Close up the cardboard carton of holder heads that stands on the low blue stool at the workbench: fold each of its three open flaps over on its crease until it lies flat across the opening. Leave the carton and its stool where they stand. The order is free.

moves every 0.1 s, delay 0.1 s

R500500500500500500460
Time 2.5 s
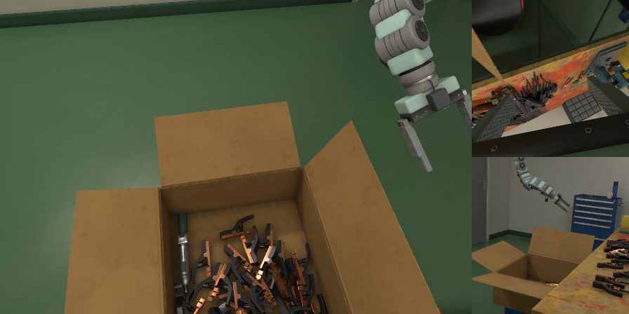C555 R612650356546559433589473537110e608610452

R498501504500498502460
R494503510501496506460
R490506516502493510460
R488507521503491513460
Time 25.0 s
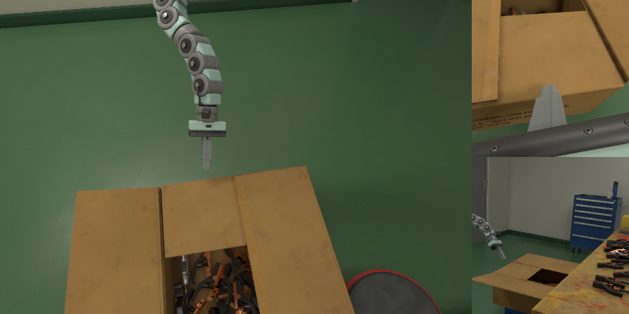C555 R472739406496570429403479485000e450674504

R444502502e478500518
R445505501e481501515
R445511500499500500500e483503509
R447516497e485504502
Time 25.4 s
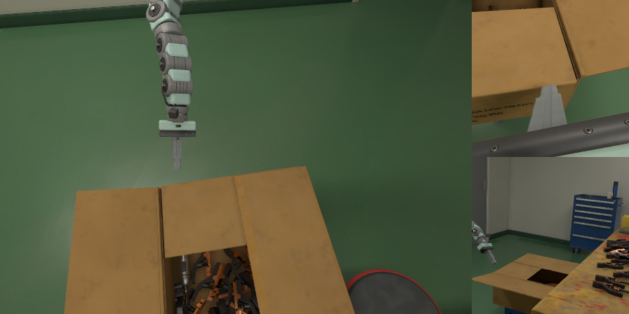C555 R449740407496570429403480485000e440673511

R447522495e489507496
R451524494499500501500e493509490
R456523493e498511487
R459522493
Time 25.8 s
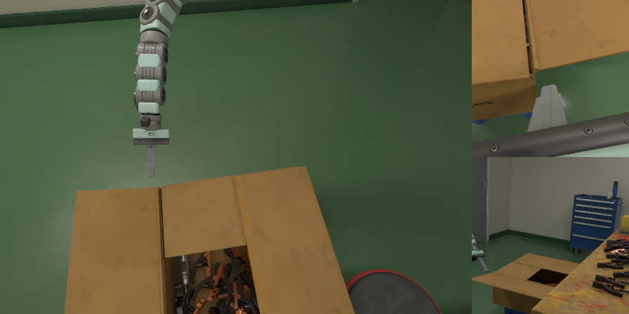C555 R430748405497569428403480485000e435676510

R465521491
R471520489499500501500
R474519486
R481516479
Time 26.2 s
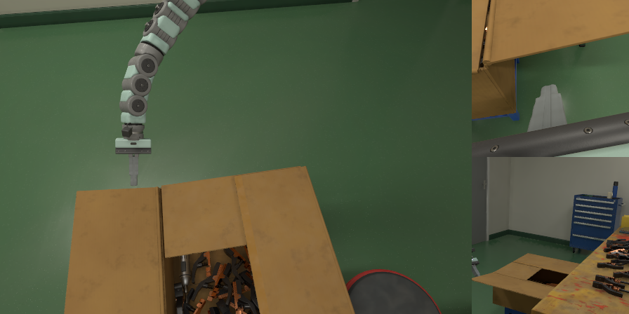C555 R413757401496567426403479485000e437683502

R491512470500500501500
R499504466
R502496468500499501500
R497482477
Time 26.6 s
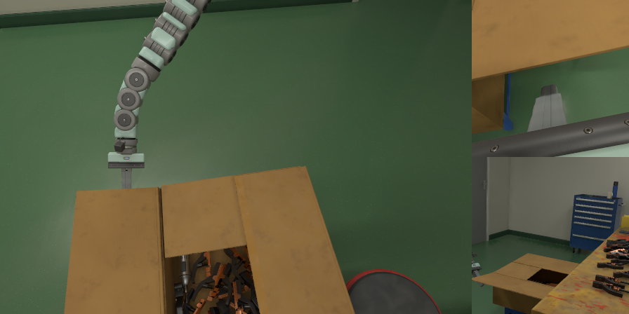C555 R409761391496567426404478485000e439682484

R490467490500500500500
R490455498
R493448501
R502443499499500500500
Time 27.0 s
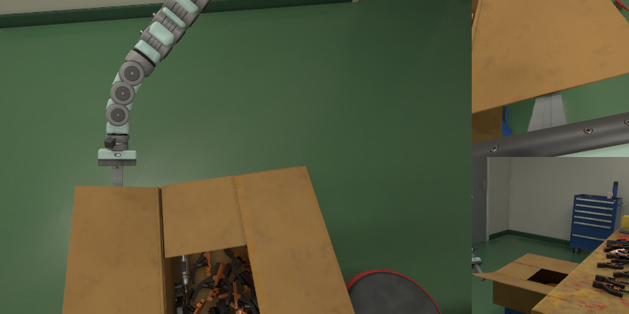C555 R406746386496567426404477485000e437675481

R511443499
R522447500e485475526
R533451501e488477524
R541459503499499499500e493481520
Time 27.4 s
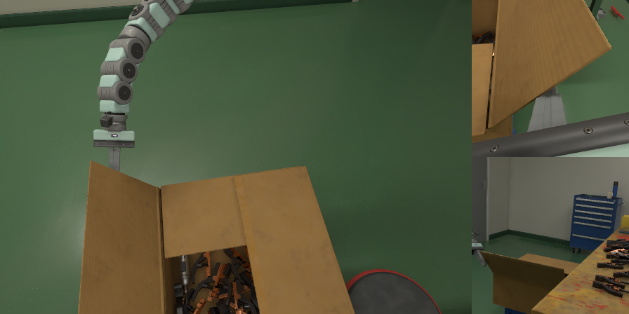C555 R411724387495567426404477486000e432665492

R547468505500499499500e499489516
R552476505e507501511
R555483506e515512508
R557493505500499498500e523522505
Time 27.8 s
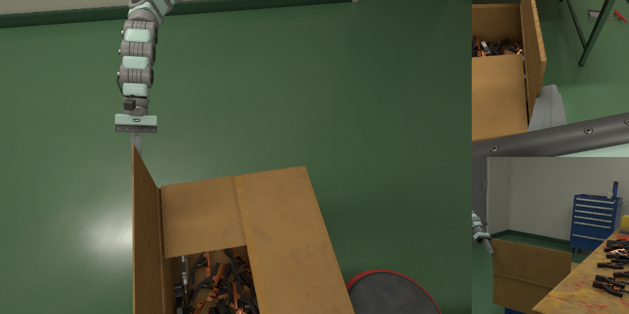C555 R431712390495567426404476485000e432659499

R556500504e527523502
R555509503499500498500e529521501
R556517503500500498500
R550528505
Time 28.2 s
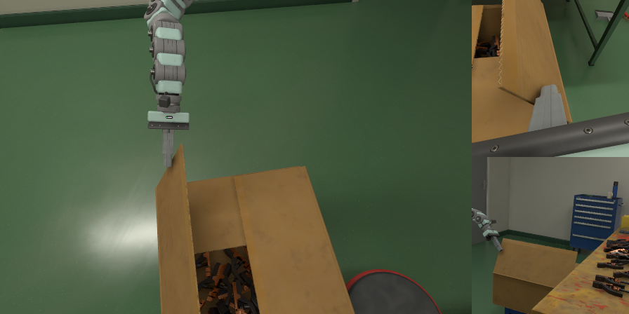C555 R453714392495567426404477485000e442668500

R543536506
R536541504
R528544503501500499500
R517542502
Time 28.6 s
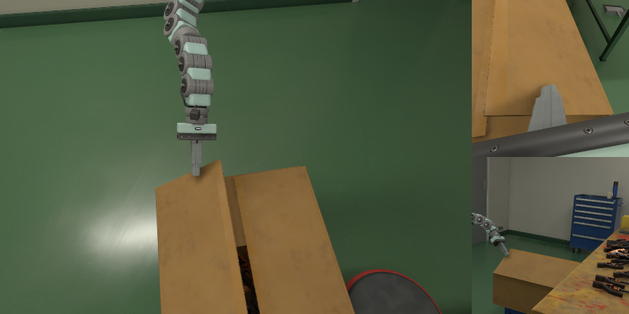C555 R470729393496568427404478485000e455678500

R511535501
R505528501
R503519500
R501513500501500500500
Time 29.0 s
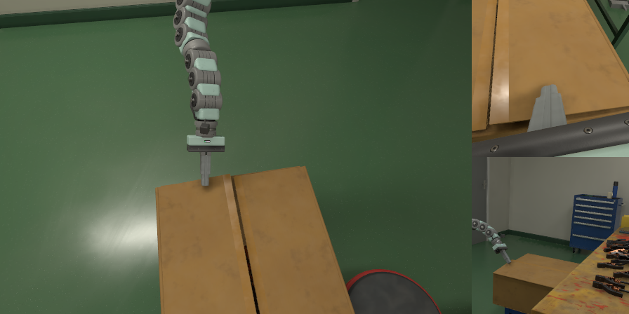C555 R475742393496568427404478485000e463686501

R500508500
hold
hold
R499499501
R499488502
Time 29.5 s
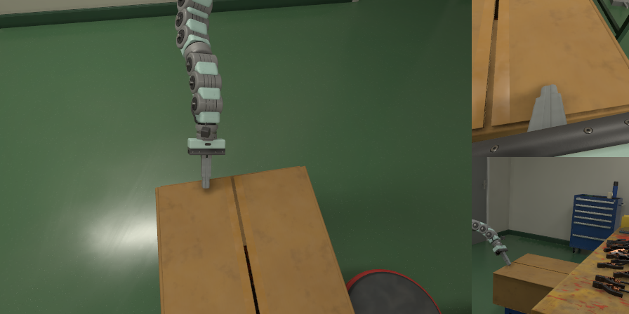C555 R475745393496569427404479485000e464687500

R499474504500500500540
R497462510500500500540
R497455517500500500540
R495456524501501500540e481479516
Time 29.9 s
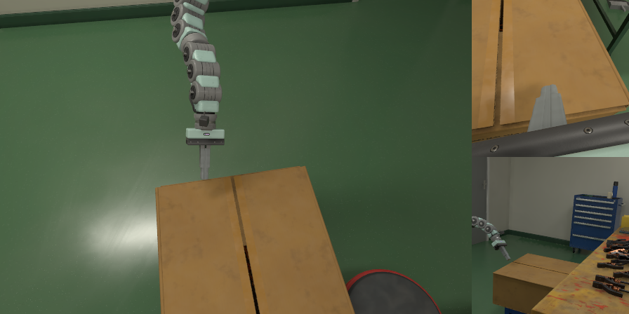C555 R475736395496568427404479485000e461683502

R495460526501500500540
R496468524501500500540
R497475521501500499540
R498481514500500499540
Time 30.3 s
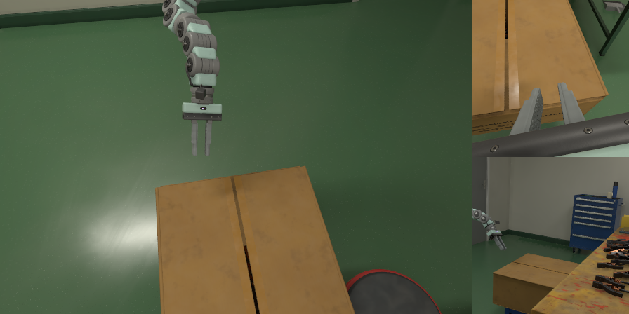C555 R473718407496569428403479485030e454676509

R497487509500500500540
R499492504500500500540
R500497501500500500540
R499500500500500500540
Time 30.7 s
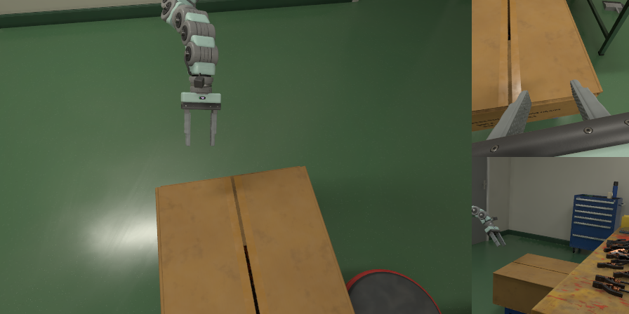C555 R473713411496570428403479485066e453673513

R499501500500500500540
hold
hold
hold
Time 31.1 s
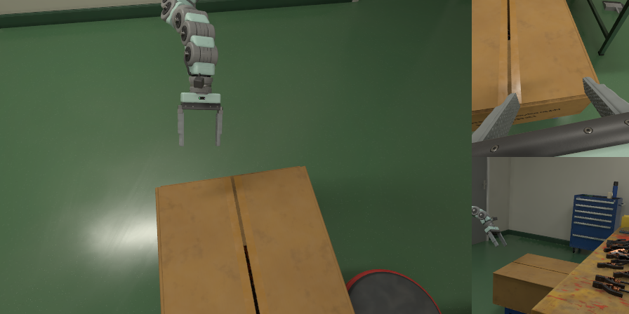C555 R472713411496570428403479485102e452673513

R499499499
R498499499
hold
hold
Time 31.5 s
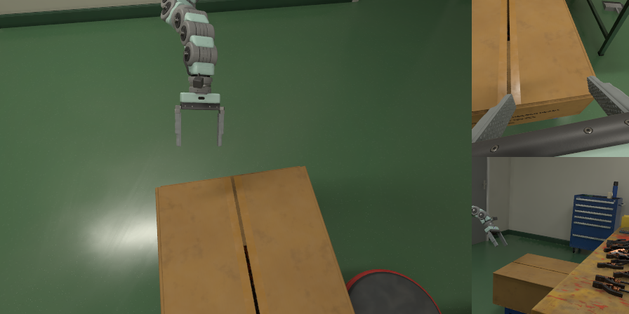C555 R472713410496570428403479485110e452673513

hold
hold
hold
hold
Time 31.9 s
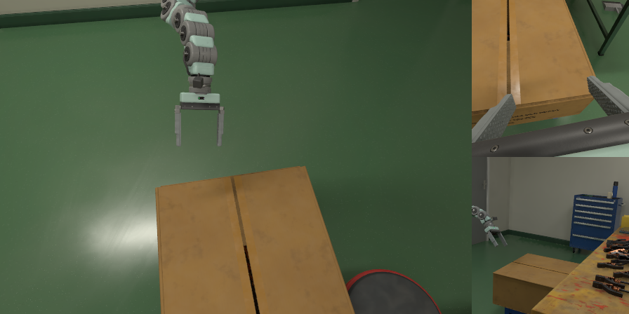C555 R472713410496570428403479485110e452673513

hold
hold
hold
hold
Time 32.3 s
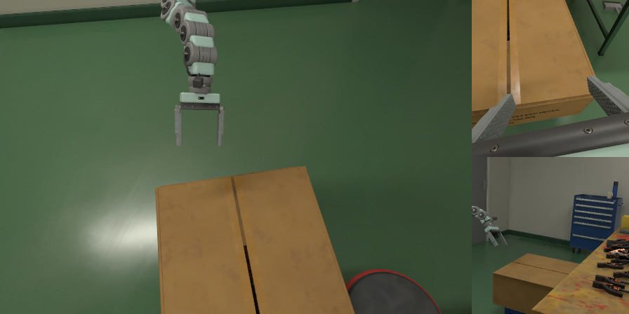C555 R472713410496570428403479485110e452673513

done
